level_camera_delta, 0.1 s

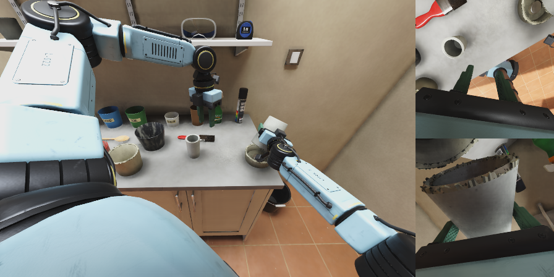R 285 366 508, 24 19 95, -89 -34 30, 94. L -4 282 455, 6 100 -5, 72 -8 -69, 45. Camera 527, 0 63 78, 100 0 0

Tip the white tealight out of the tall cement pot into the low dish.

R501498499501501503482 L500500500
